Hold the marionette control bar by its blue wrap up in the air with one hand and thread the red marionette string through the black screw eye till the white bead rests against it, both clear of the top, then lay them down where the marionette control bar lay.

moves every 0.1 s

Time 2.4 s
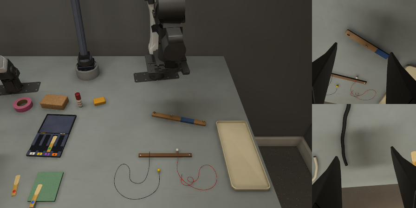C544 R367639364501600503598499517075 L507626420499600500599501516075

R500500500500500500495 L500500500500500500494
R512500502501500496500 L503503490499501500500
R530501505503499491490 L507507475497502500491
R550500507504499484500 L510512458495504500500
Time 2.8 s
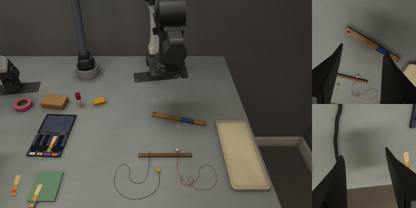C544 R373639365507600505598492518060 L508628416499600498599501514060

R567500507505498478491 L513516445494506500491
R576499509505498475500 L513518439493507500500
R579500511506497474491 L513520437493507500490
R579500514507497474500 L513520437493507500500
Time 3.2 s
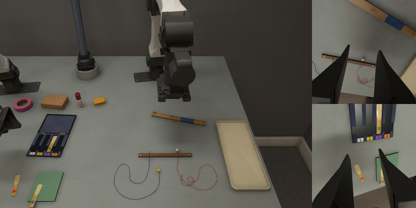C544 R400638369537592512590461520042 L513635394500599490600501506041

R575502517509498475491 L513521438494507500491
R574502518509498476500 L513522437494507500500
R574501517509497475491 L513522437494507500491
R575500515508497475500 L512522438494507500500
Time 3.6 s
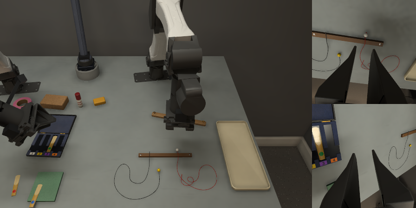C544 R427637374564574521572433518024 L517642372499598482600500497023

R573500514508497475491 L511522441495507500492
R573498514508497475500 L511525446496507500500
R575497514508497475495 L511527452497506500500
R568497514508497478500 L509532467500504500500
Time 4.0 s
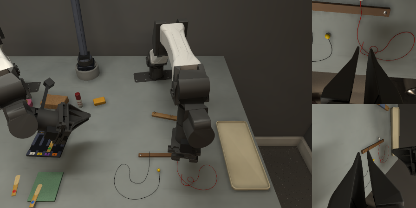C544 R454635378583549527547413514010 L521649351499596474599498489015

R558498513507497481500 L505536483502503501500
R539500511506497487500 L502532496
R519503508 L502516499
R507504506503498498500
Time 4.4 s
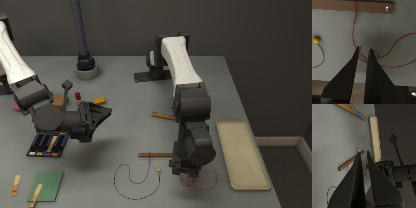C544 R467633381589535531533406511010 L522658349498597477599499488015

hold
hold
L499505495501500500500
L495510493503500499497
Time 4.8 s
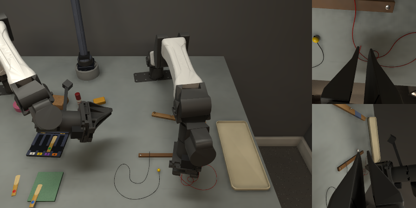C544 R467633381589534531532406511010 L521659348498597477599499488015

L494515492504499498500
L493518493
L493516496
L494512498
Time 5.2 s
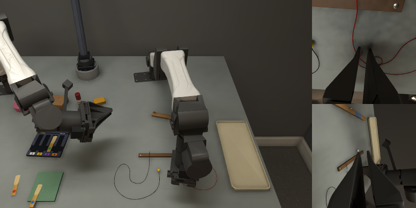C544 R467633381589534531532406511010 L520663345500598479599497488012

L496506499501500499500
L497505499500500499500
L499502497
L499500499499499500500
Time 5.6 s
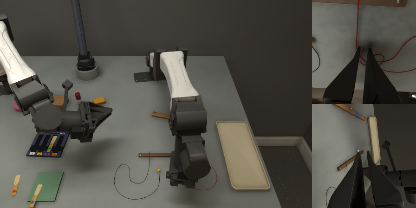C544 R467633381589534531532406511010 L520664345500598479599497488012

hold
hold
L499501500500500500488
hold
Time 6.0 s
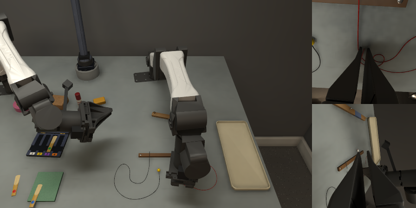C544 R467633381589534531532406511010 L520664345500598479599498488001

hold
L499500499499499499500
hold
hold
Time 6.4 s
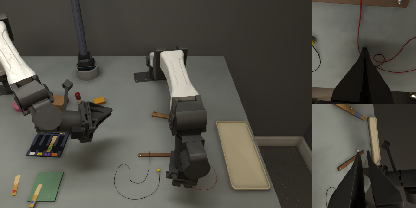C544 R467633381589534531532406511010 L519664345500598479599497488000

R501505502501500500500 L497486501
R503504501 L495471502499500500500
R504506501501501501500 L493457505
R504507501 L491455509499499500500
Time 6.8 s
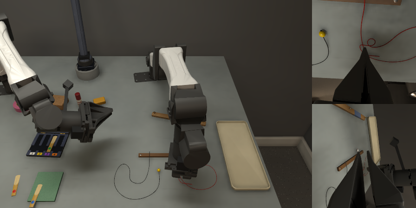C544 R468633381589534531532406511010 L518653346500597476599497488000

R504509501 L486465517500497506500
R504510502 L481472523500495513500
R504511502 L474472526497493520500
R504511502 L469471530495491526500
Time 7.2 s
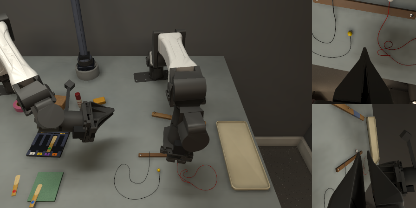C544 R469633381589534531532406512010 L510647355484596479599516494000

R503511502 L469475532494489529500
R503511502 L467481534495488530500
R504511502 L465487535497488530500
R504510502500500501500 L463489536497489530500
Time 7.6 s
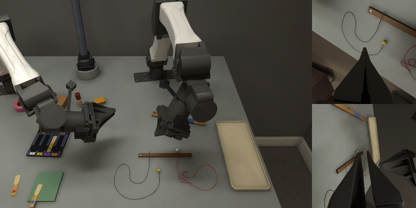C544 R470634382589534531532406512010 L497641368453583471586551507000

R503510502 L463489536497490530500
R503510502 L463488537496490531500
R504510502 L465487535496489531500
R504510503501501501500 L469488533497489529500
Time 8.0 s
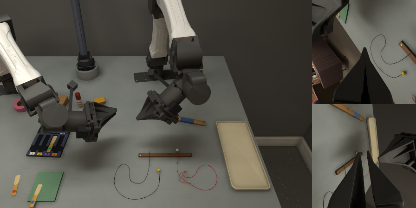C544 R471634382589534531531406513010 L484638381429559461559580514000

R504510503 L472491528498493519500
R504510502 L475496524
L481500518499500502500
L486501513
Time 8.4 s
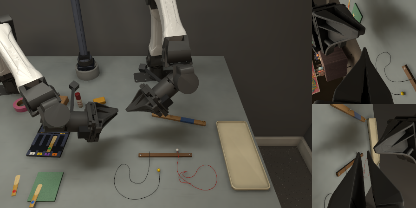C544 R471635383589533530531406512010 L476636388424550458548586516000

L492501507
hold
L498500502
hold
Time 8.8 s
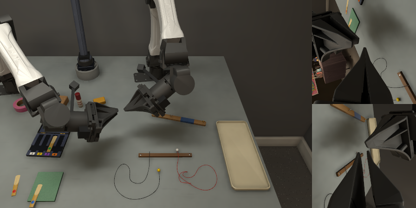C544 R471635383589533531531406512010 L475636389424549458548586515000

R501506500500500501500 L500501501499501498500
R494502499497501505500 L506504493497507493500
R485498498494501509500 L514508487495515486510
R477497501491501514500 L521511477492524478507
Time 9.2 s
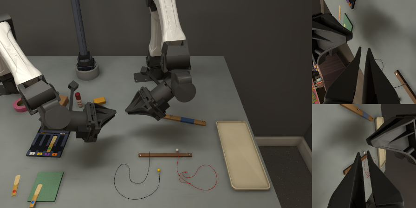C544 R468638383586542529539409514010 L478638386425556464559581504010

R472493502488500517504 L525513472490529473500
R471491505486499518500 L530511468487532471500
R471491507486499518500 L532512468487534471500
R470493507486499519500 L533512469488534471500
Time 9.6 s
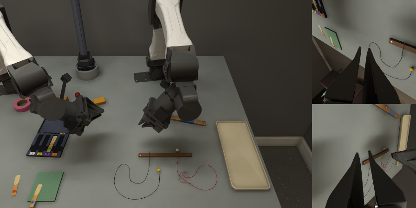C544 R457638386573565523560424526014 L489641374439577480577552464005

R470496507487499520500 L533513469488534470500
R470497508488498520500 L532513469488534470506
R469498508488498520500 L531513468488533470508
R467499508488498521500 L531512464487533470500
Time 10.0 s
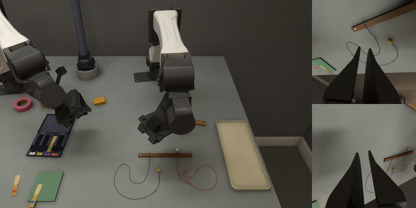C544 R447640388555582515575444535014 L500645363461591486570519431012

R466500508488499521500 L532510462486533470500
R467499508489499520500 L530506467486533470500
R467500508489499520500 L529503471486533470503
R466501508489499521500 L530511473492531476500
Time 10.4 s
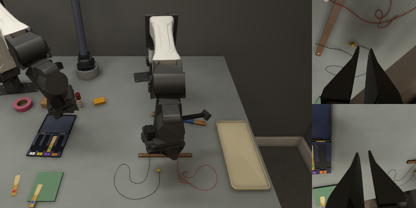C544 R434641390528596501587474542014 L514648350494597477530480407015

R466502508490499521500 L530518475499528483500
R470500507491499519500 L522520477504525491500
R476499507493500515500 L515522482508520496500
R485498505495500509500 L511520491509514499500
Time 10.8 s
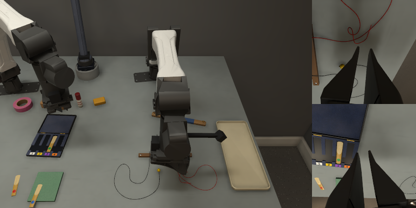C544 R425643392508599492589497545014 L520653342499598480501480402015

L508518498509509500500
L506514502507505501500
L503509502
hold
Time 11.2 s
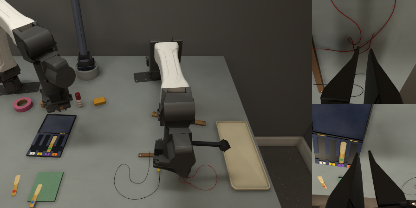C544 R424643392505599490589500545014 L522657342498599488493488401015

hold
L496503494500501501495
L491508491502501503500
L491514492504501503500
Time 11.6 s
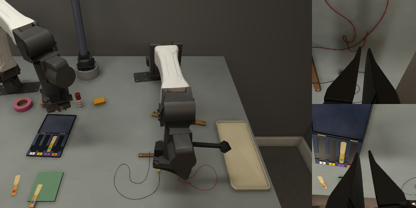C544 R424643392505599490589500545014 L521657339496599486493486401010

L491517496505501503500
L491518500505501503500
L492516502
L492515508507501502500
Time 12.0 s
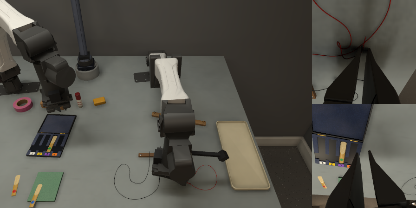C544 R424643392505599490589500545014 L520659335495599485492484402010

L493517511
L493524518512500502500
L493530525
L493534528
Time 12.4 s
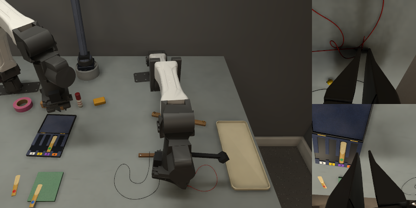C544 R424643392505599490589500545014 L520658332495598479494479402010

hold
L493527525515502502500
hold
hold
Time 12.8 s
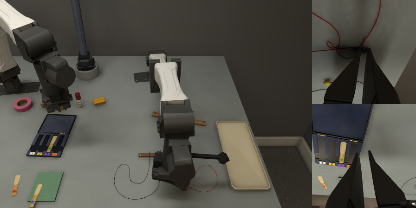C544 R424643392505599490589500545014 L520660332495598480494480402010

hold
hold
hold
hold
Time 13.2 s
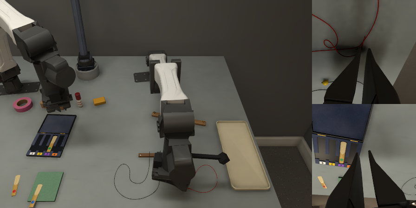C544 R424643392505599490589500545014 L520662333495598483494482402010

hold
hold
hold
hold
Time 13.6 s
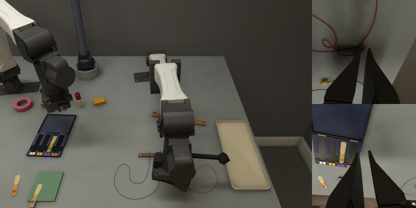C544 R424643392505599490589500545014 L520662333495598483494482402010

hold
L497497511504501501500
L501482501497498500500
L505475500494490501500
L508471501492479502505
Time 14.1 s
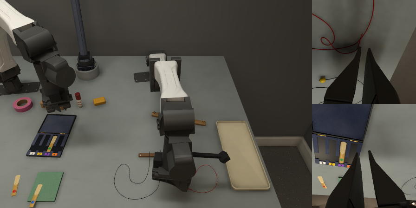C544 R424643392505599490589500545014 L521662333495598483496482402010

L509472503492470504500
L509476504492464505500
L508485506493459507500
L507495509495457508500
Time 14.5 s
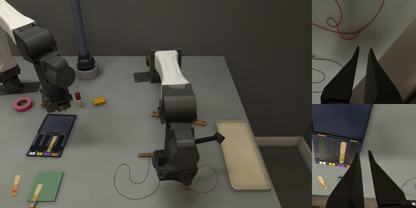C544 R424643392505599490589500545014 L522656336498597474540477411015

L504496508495457509500
L501494506494457509500
L499492504493456510500
L498491503493457510500
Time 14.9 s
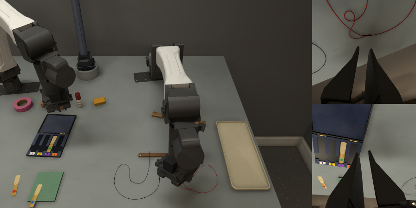C544 R424643392505599490589500545014 L522658339501596471582482446015

L497491501493458510500
L497492500493461510500
L498494499494466508500
L499494499495472507500
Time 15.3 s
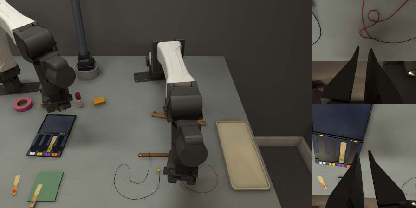C544 R424643392505599490589500545014 L519657340505594467599492493015

L500493498495479505500
L501494499496486503500
L502493499497492501500
hold
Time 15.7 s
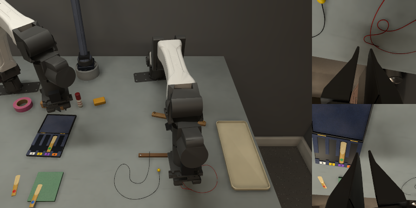C544 R424643392505599490589500545014 L518657339506593465599498512015

hold
L502506500500499500494
L501515497501500500500
L502515493
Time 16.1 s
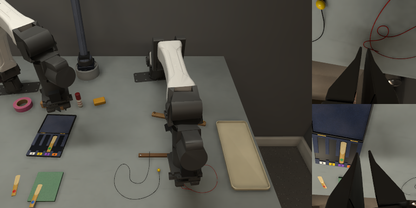C544 R424643392505599490589500545014 L518658339506593465599498512008

L503516494
L502516496501499500500
L501515498502500500500
L502514499
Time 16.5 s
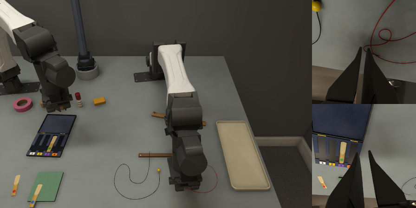C544 R424643392505599490589500545014 L518662338506594465599498512008

L502510499502499500500
L501508499
L502508500
hold
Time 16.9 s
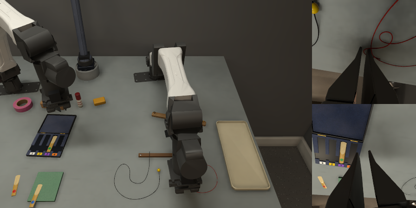C544 R424643392505599490589500545014 L518663337506594466599498513008

hold
L501507501501500500492
hold
L501507501
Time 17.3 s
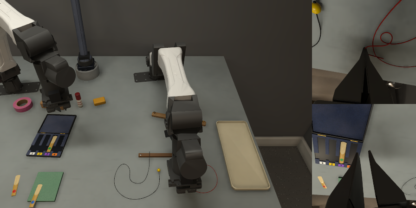C544 R424643392505599490589500545014 L518663337505594465599499512000

hold
hold
hold
hold
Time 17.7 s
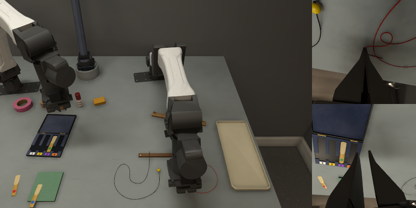C544 R424643392505599490589500545014 L518663337505594466599499512000

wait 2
L494497500500502499500
L486488500498506499500
L484483505498510499500
R497496502 L481478510498515499500
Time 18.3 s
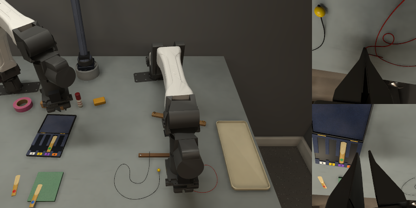C544 R424643392505599490589500545014 L515662338504594466600498507000

L483470515498520499500
L485466517498522499500
L490472512498516500500
L494485507
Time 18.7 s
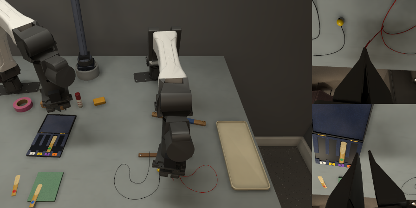C544 R424643392505599490589500545014 L510653343497594466599497484000

hold
hold
hold
hold
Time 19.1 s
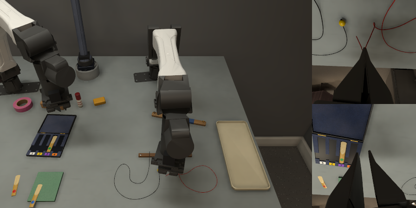C544 R424643392505599490589500545014 L510653344496594466599498483000

hold
hold
hold
hold
